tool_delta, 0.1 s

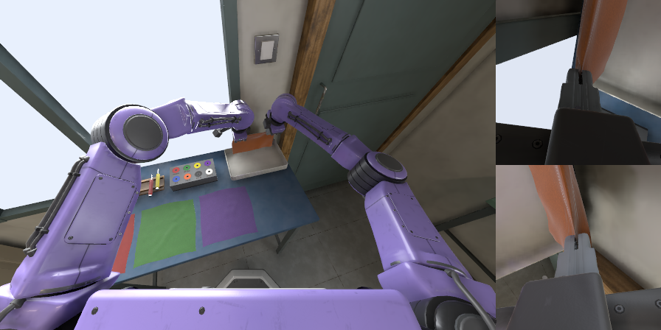R 100 514 601, -12 89 44, -24 -45 86, 2. L -50 515 559, -12 89 44, 24 45 -86, 2. Base. Head 0 52. Camera 652, 0 79 62, 100 0 0

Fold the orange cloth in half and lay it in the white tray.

R500494520497500500499 L500506520503500500500 B500500500 E499501
